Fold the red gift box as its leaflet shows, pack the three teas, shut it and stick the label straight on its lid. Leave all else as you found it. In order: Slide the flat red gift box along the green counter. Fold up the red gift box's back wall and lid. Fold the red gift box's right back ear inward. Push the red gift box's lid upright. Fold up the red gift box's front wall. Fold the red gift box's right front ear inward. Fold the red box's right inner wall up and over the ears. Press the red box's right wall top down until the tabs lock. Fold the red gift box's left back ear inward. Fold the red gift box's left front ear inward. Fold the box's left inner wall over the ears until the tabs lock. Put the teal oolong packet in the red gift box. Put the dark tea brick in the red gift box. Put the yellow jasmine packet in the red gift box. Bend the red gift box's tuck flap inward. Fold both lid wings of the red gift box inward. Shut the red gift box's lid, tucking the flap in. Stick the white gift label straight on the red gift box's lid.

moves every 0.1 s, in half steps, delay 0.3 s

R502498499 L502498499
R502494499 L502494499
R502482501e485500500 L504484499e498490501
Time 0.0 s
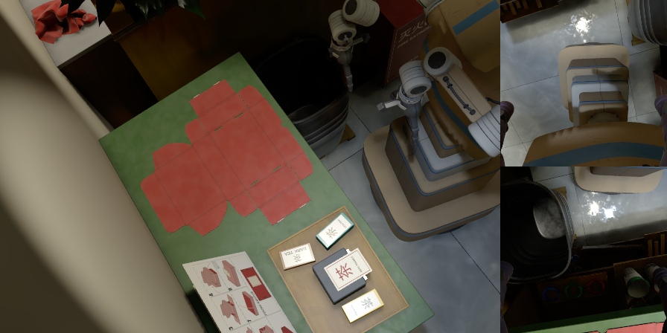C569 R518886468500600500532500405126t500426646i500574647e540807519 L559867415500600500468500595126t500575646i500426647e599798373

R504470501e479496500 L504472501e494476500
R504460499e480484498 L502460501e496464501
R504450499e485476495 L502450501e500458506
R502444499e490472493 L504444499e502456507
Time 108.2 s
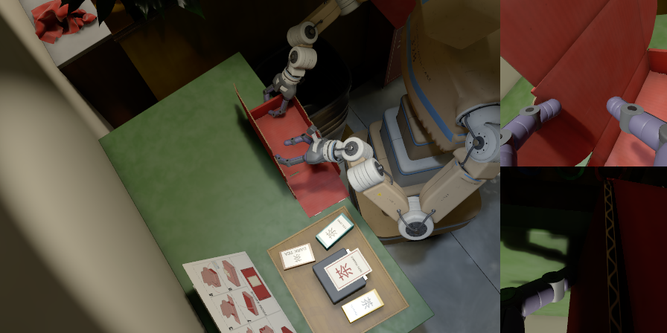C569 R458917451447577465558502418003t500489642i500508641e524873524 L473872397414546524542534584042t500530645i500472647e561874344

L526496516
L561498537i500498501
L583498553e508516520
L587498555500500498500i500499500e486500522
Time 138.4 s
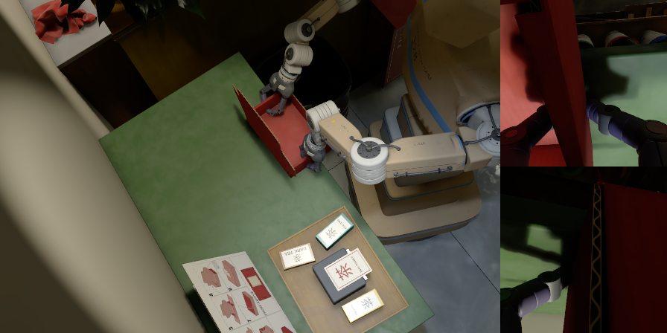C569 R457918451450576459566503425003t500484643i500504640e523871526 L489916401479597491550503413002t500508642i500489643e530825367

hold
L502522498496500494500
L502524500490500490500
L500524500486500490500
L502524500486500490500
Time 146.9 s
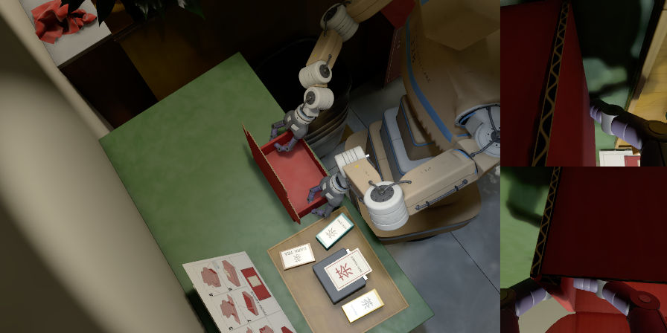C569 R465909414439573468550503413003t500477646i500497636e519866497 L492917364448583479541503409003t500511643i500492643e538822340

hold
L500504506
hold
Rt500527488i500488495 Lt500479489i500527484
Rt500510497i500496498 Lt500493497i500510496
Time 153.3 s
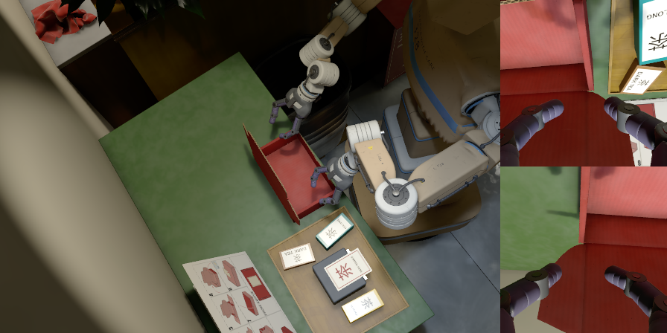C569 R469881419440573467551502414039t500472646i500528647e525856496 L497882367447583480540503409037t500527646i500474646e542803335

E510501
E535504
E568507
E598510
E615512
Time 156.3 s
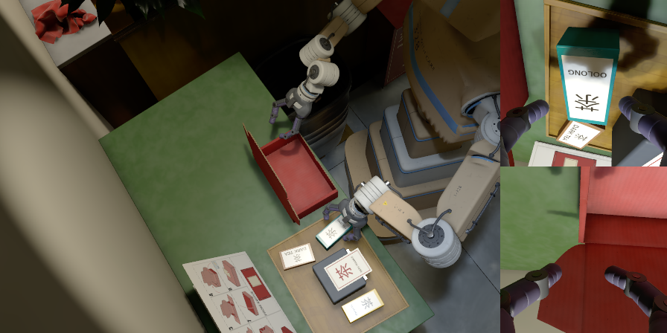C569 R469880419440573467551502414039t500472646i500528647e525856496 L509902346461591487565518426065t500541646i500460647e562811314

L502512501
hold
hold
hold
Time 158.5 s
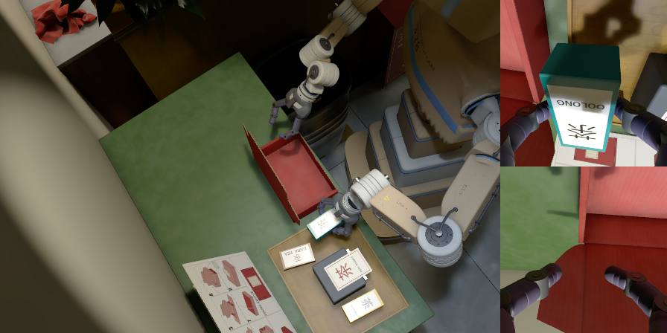C569 R469880418440573467551502414039t500472646i500528647e525856496 L503888349459591493554518418048t500532646i500468646e562804315

L441500613
L440498611502502501500
L441500613e450508612
L441498613e459504620
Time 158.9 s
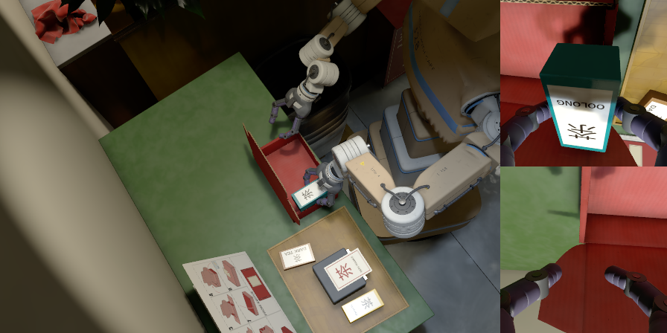C569 R468880419440573467551502414039t500472646i500528647e525856496 L492888372459591494551517416048t500532646i500468646e543804333

L453496589
L480496548
Ri500517503
Ri500522504 L507498511
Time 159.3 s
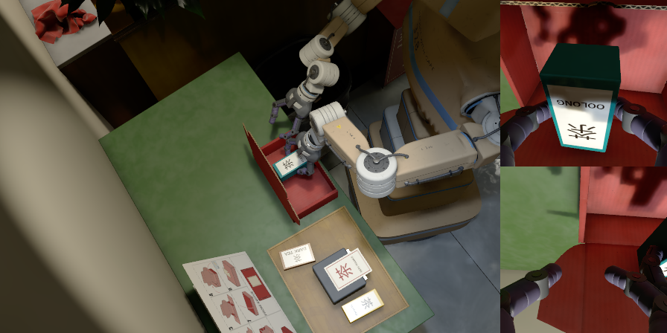C569 R468881419440573467550503414034t500472646i500522646e525856496 L478889396459591494551517416047t500533646i500469646e532805358

Ri500526504
Ri500529504
Ri500532504
Ri500529503
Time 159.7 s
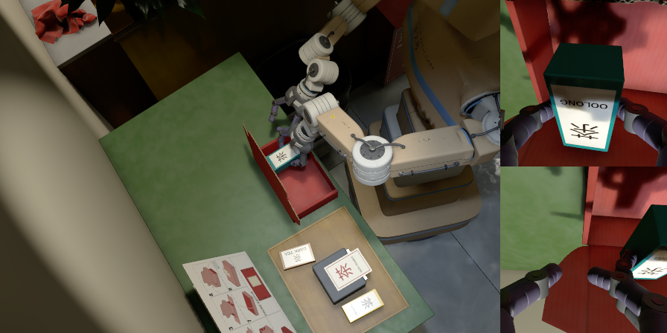C569 R468881420440573467551503414023t500472646i500511643e525856497 L475889400459591495552519417047t500534646i500471647e531806362

Ri500529502 L505514510
Ri500529502 L505542510
Ri500529501 L506564508
Ri500528501 L509576508
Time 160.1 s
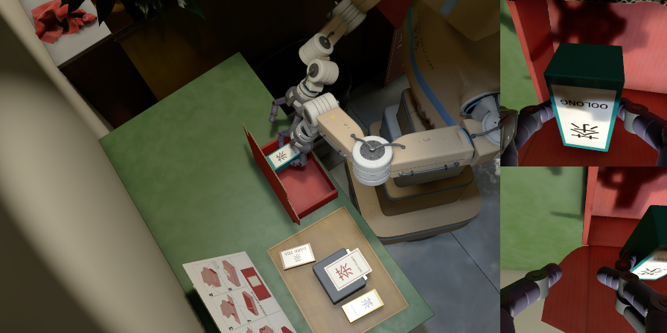C569 R468881420440573467551503414032t500472646i500521645e525856497 L475889400458591496552520417047t500535646i500472647e531806362

Ri500529501 L513580509
L507560511
L505552507
Ri500512498 L502538504
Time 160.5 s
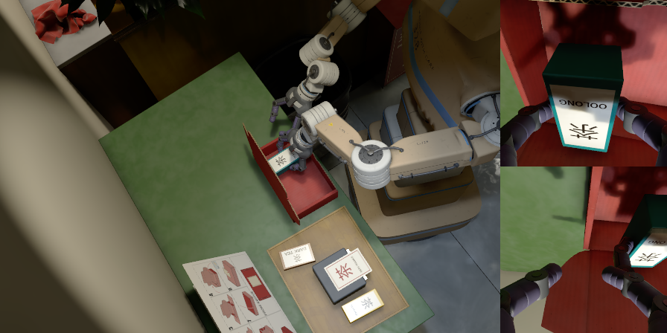C569 R468881420440573467551504414040t500472646i500528647e525856497 L474900400459591497552521417047t500534646i500470647e531813362

Ri500503499 L501520498
Ri500485500
Ri500480500 L504498498496500499500
Ri500482499
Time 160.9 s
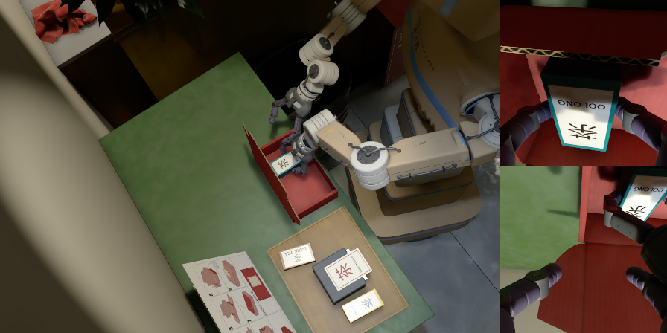C569 R469880419440572466551502414062t500472646i500550647e525856496 L475911402458591497550520416047t500533646i500469647e532820365

hold
hold
Ri500498500
L503498497
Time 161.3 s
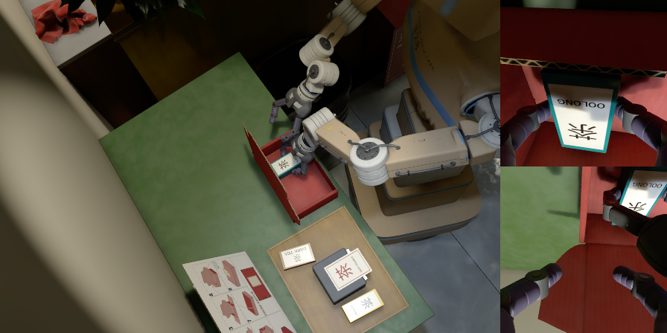C569 R469880419440573466551502414045t500472646i500533647e525856496 L475912401459591495550518415047t500533646i500469647e531821367

hold
L504498498
hold
hold
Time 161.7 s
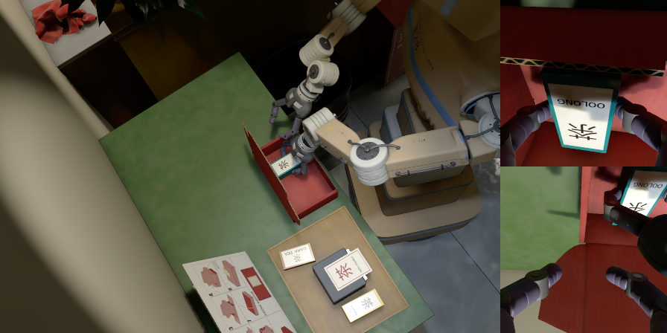C569 R469880419440573466551502414040t500472646i500528646e525856496 L475912401459591494550518415047t500533646i500469647e531821367

R487508534497502500500 Lt500493499i500510498
R471518568 Lt500498500i500504500
R464522582494502500500 Lt500501500i500499500
R467518577494502500500 Lt500503500i500497500
R480512548497502500500 Lt500505500i500495500
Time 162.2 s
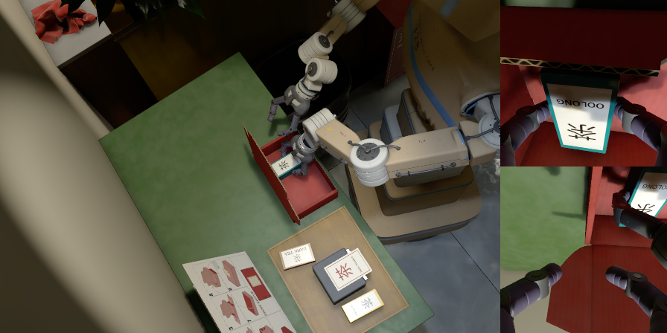C569 R466882423440572466550501413040t500472646i500528646e525857498 L475912401459591494550518415048t500532646i500468647e531821367

Lt500512500i500488500
L503496500502500501500t500510500i500490500
R504496498 L503496500503500503500t500505500i500494500
L500490500510500506500
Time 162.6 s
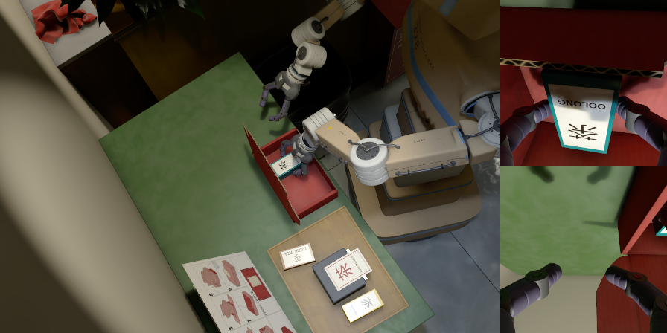C569 R460886436439571465549499413040t500472646i500528646e525859511 L475912401459591494550517415057t500537646i500464647e532821366

L497484503521500512500e507496451
L495480506528502516500e512498439
L493480505530502517500
L490480505531502519500
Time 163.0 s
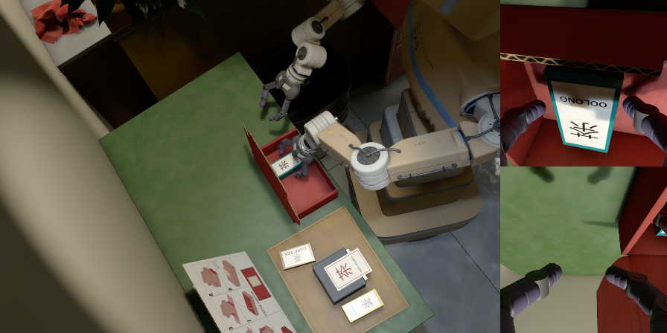C569 R460886436439571465549499413040t500472646i500528646e525859511 L474911401456590499550524417072t500545646i500456647e532821364

L491484508531504519500
L491486513533504520500
L493488515533502520500
L495488512527500515500
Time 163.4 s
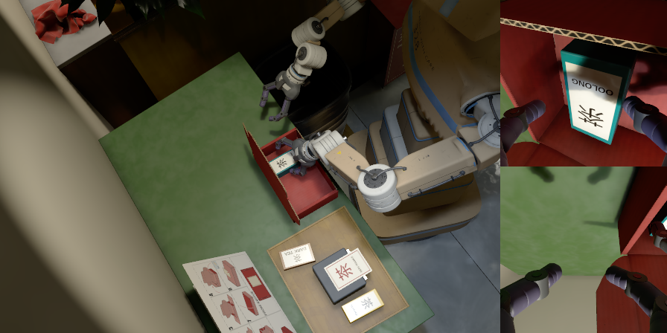C569 R460886436439571465549499413040t500472646i500528646e525859511 L472907403445581519544548424072t500545646i500456647e536821350

L499480504515500507500
L508450491497500497500e497458485
L520422470481500489500e488416487
L538430443470502483500
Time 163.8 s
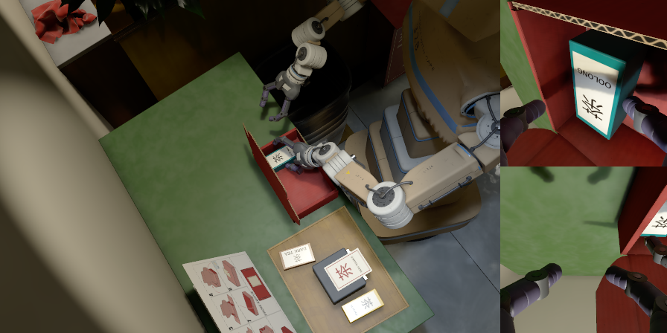C569 R461886436439571465549499413040t500472646i500528646e525859511 L470905406436569535537567435072t500545646i500456647e541827341

L551456418468502478500
L559480403473502477500
L564494394475502476500
L568500392474502475500e524460468
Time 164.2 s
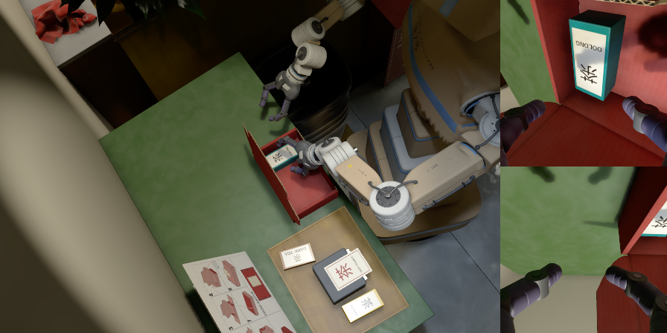C569 R460886436439571465549499413040t500472646i500528646e525859511 L476892397443578525541554426072t500545646i500456647e541814337

L569502391472502474500
L567500394473502477500
L565500393474502478500
L562502390475502476500
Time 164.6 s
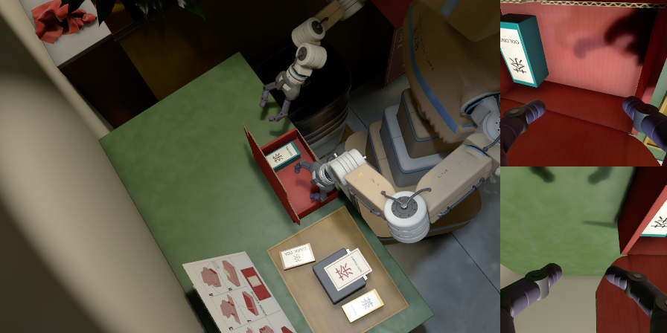C569 R461886436439571465549499413040t500472646i500528646e525859511 L488891377455588512546535419072t500545646i500456647e547805328

L553500388478502479500e532480475
L530496381485506487500
L503492379492508494500
L477490394497510497500
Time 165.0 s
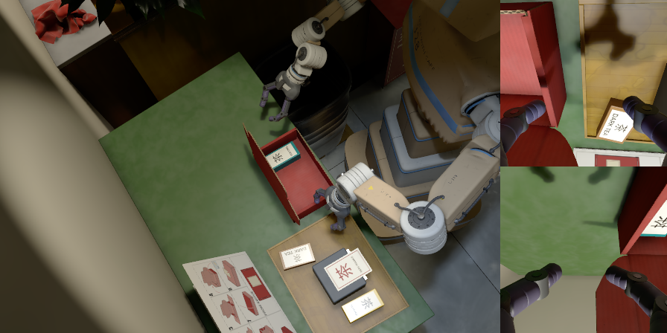C569 R461886436439571465549499413040t500472646i500528646e525859511 L503892351472596495548510413072t500545646i500456647e555800321

L455490420497514500500
L423492464497520500500
L399500501497524500500
L409536517497520500500
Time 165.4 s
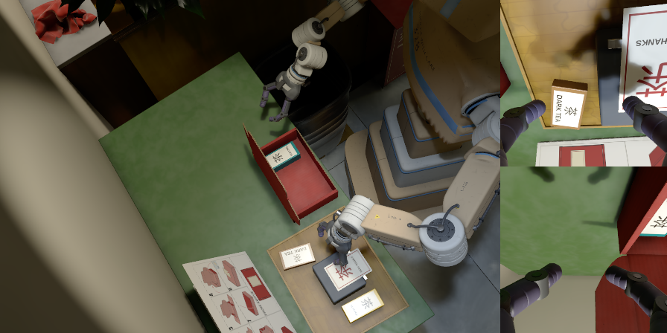C569 R461886435439571465549499413040t500472646i500528646e525859511 L501892326475597493542505410072t500545646i500456647e564799314

L432566518499512502500
L467552511499506502500
L492520506
hold
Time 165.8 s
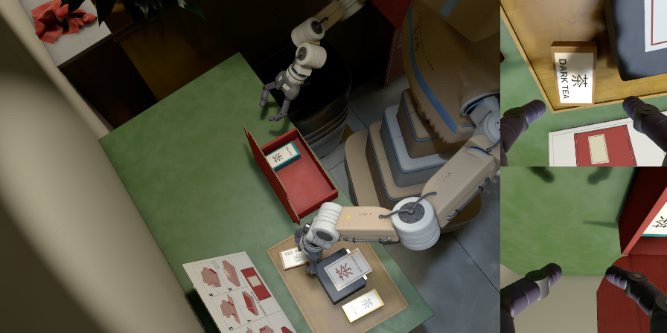C569 R460886436439571465549499413040t500472646i500528646e525859511 L482897325475597496528504404072t500545646i500456647e551803324

hold
hold
hold
L502496504
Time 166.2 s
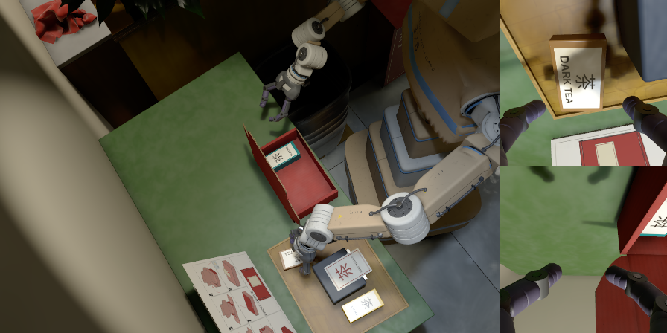C569 R461886436439571465549499413040t500472646i500528646e525859511 L479902326475597496527503404072t500545646i500456647e547808328

R500496503 L500496506
hold
R502498504
hold
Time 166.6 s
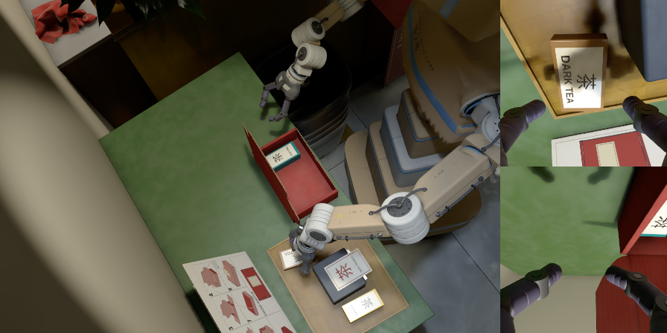C569 R460886436439571465549499413040t500472646i500528646e525859511 L479902326475597496527503404072t500545646i500456647e547808328

hold
L502520504
L499542507
L499546507e486532525
L500540506499502502500
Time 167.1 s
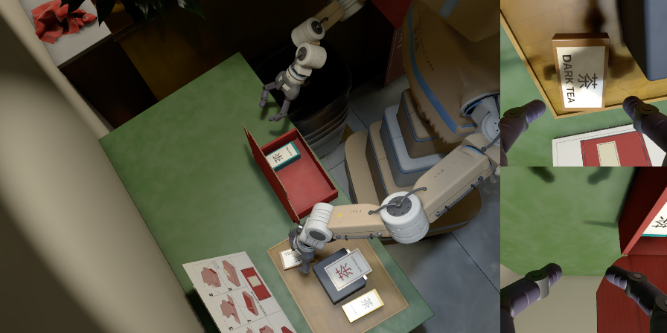C569 R460886436439571465549499413040t500472646i500528646e525859511 L479902326474597496527503404072t500545646i500456647e546808329

L502532504
L505524504
L503510503
hold
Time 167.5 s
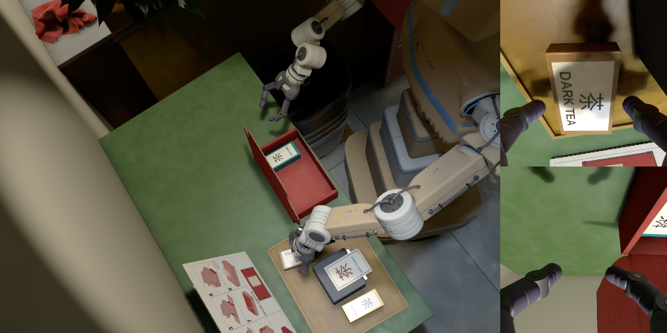C569 R460886436439571465549499413040t500472646i500528646e525859511 L478912327475597496526503403072t500545646i500456647e544814332

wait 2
Lt500488500i500512500
hold
Lt500496500i500502500
Lt500496499i500505499
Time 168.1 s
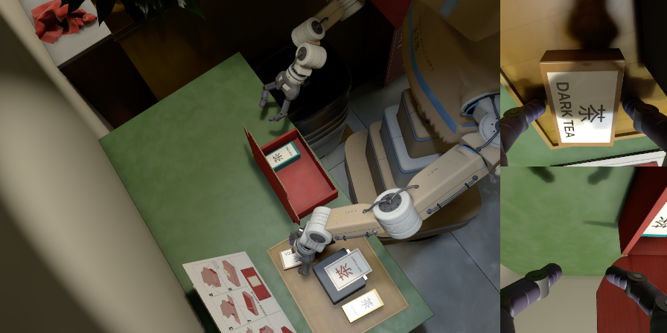C569 R460886436439571465549499413040t500472646i500528646e525859511 L478915327474597496526503403072t500545646i500456647e544817333

Lt500493499i500511498
Lt500491498i500514497
L503484503
L503458503t500489498i500514497
L503426503
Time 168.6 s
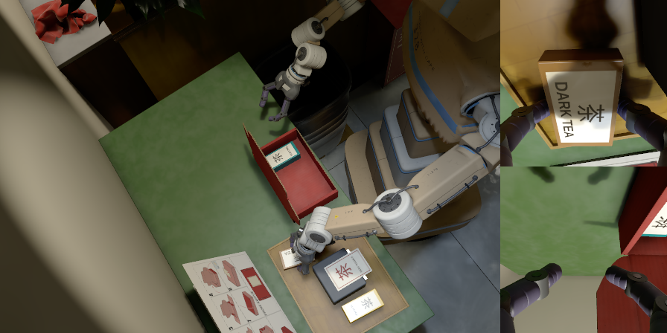C569 R460886436439571465549499413040t500472646i500528646e525859511 L478915327474597496526503403055t500536646i500465647e544817333

L509398502
L531402497501494498500
L569430490501486498500e552446447
L597460488500480500500e566464441
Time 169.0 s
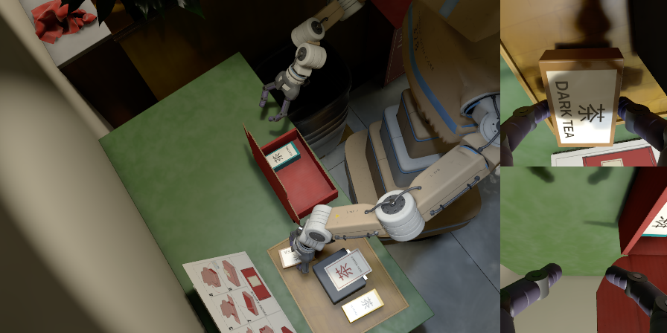C569 R460886436439571465549499413040t500472646i500528646e525859511 L478907327474596496526503403053t500535646i500466646e545811330

L610482494500476500500
L596494526501478498500
L560500577501484498500
L528502615500488497500
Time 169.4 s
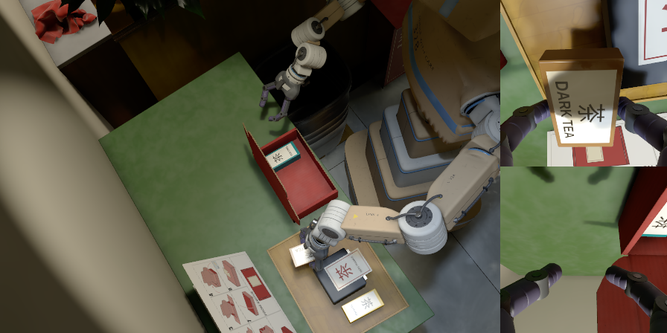C569 R460886436439571465549499413040t500472646i500528646e525859511 L490892325474596494535503406053t500535646i500466646e557800319

L505504627500492497500e429494555
L480502622501494498500
L454500619
L441500613
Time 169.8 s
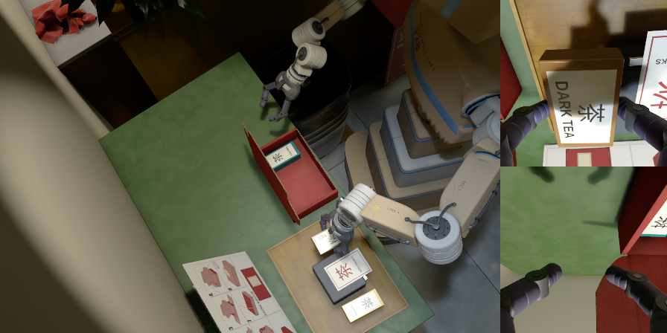C569 R461886436439571465549499413040t500472646i500528646e525859512 L504892335475596491546504411053t500535646i500466646e559799317

L434500615500498500500
L435500613
L434500615e452510622
L450498586
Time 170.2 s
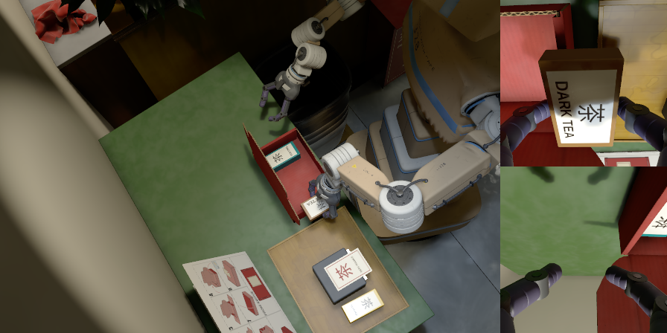C569 R460886436439571465549499413040t500472646i500528646e525859511 L495893364476597490549503413053t500535646i500466646e542800335

L477496543
hold
hold
hold
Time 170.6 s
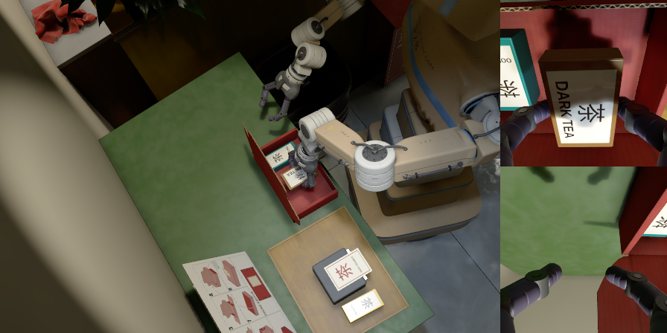C569 R460886436439571465549499413040t500472646i500528646e525859511 L483894385477597490550503413053t500535646i500466646e532802359

hold
R502496501
L504496498
hold
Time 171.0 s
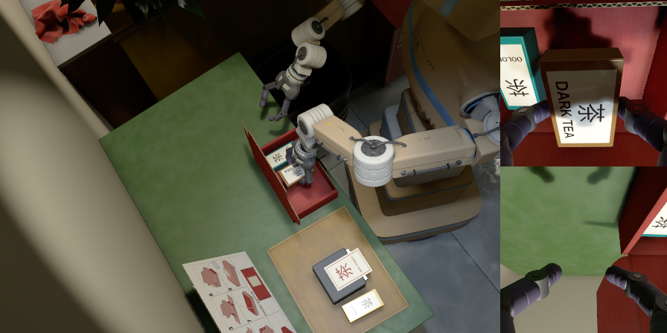C569 R460886436439571465549499413040t500472646i500528646e525859511 L481894387476597490550503413053t500535646i500466646e531802361

hold
hold
L501524498
L501552498
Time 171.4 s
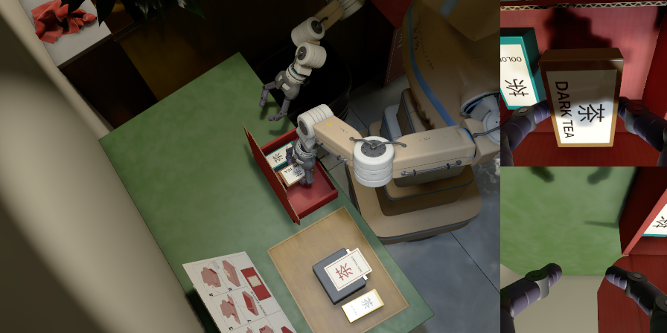C569 R460886436439571465549499413040t500472646i500528646e525859511 L481894387476597490550503413053t500535646i500466646e531802360

L501562498
L502560501
L502552501
L503546500
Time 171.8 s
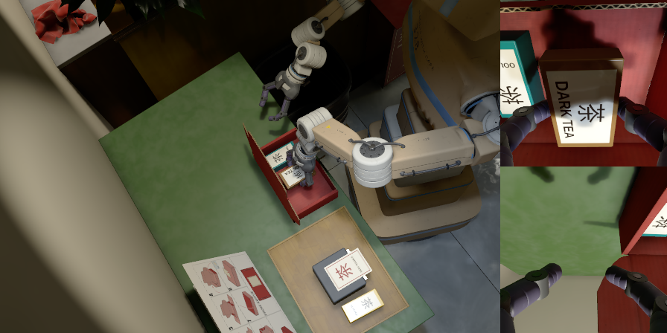C569 R460886436439571465549499413040t500472646i500528646e525859511 L481898387477597490550503413053t500535646i500466646e531806361

L503532500
L503520500
L504508498
L504502498
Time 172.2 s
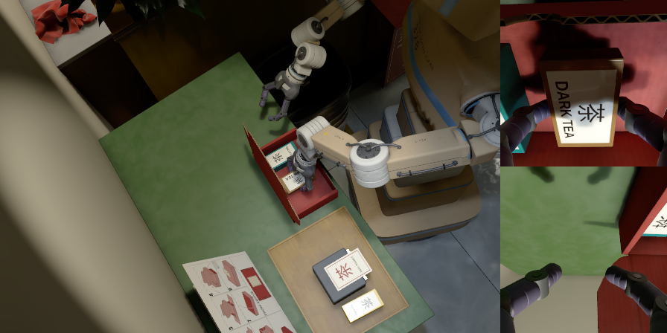C569 R460886436439571465549499413040t500472646i500528646e525859511 L480912387477597490550503413053t500535646i500466646e531815364

hold
hold
Lt500495499i500507499
Lt500499500i500501500
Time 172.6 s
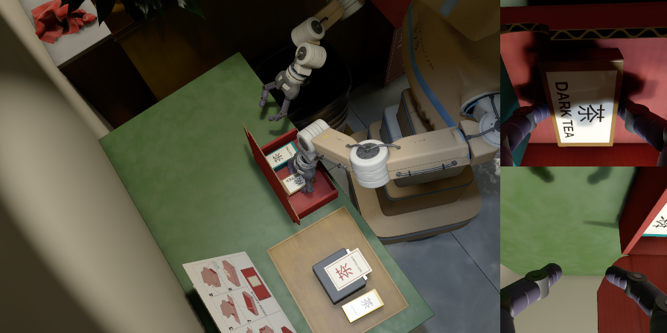C569 R460886436439571465549499413040t500472646i500528646e525859511 L480916387476597490550503413053t500535646i500466646e531818364

Lt500502500i500498500
Lt500504500i500496500
Lt500509500i500492500
Lt500509500i500492500
Lt500505500i500495500
hold
L502494501509500505500
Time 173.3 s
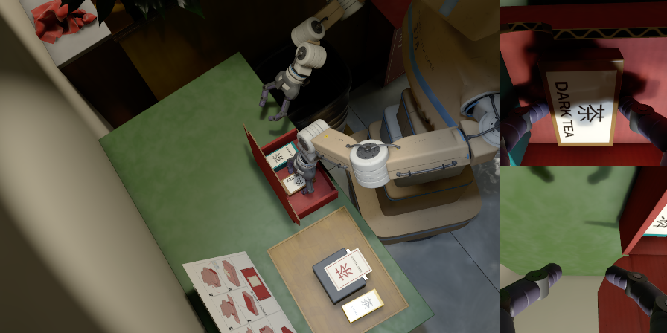C569 R460886436439571465549499413040t500472646i500528646e525859511 L480916387476597490550503413063t500540646i500461647e531818364

L502488501521500512500
L502484501530500517500e522494416
L502482501534500519500t500499500e528498414
L502482504536500520500e534508416
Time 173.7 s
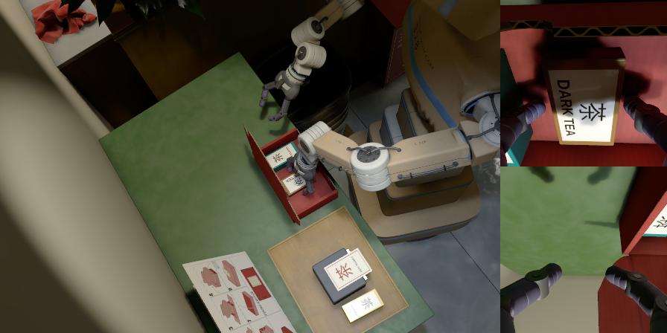C569 R460886436439571465549499413040t500472646i500528646e525859511 L480915387474596494550508414073t500545646i500456647e532817362

L500484506534502521500e537518429
L499486507536502520500
L497486510534502518500
L497488513534500518500
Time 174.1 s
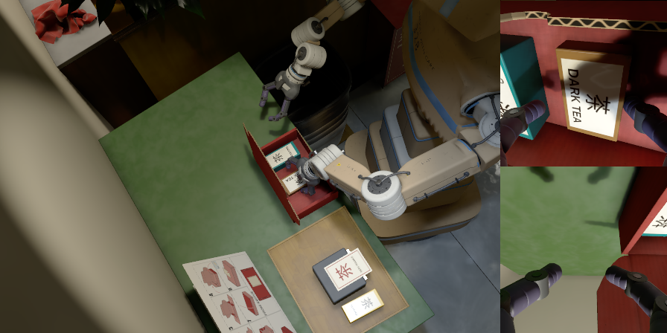C569 R460886436439571465549499413040t500472646i500528646e525859511 L480912388460590517547536419072t500545646i500456647e537817344

L496488515533500520500
L498482509524500515500
L502468501
L509438489494500498500
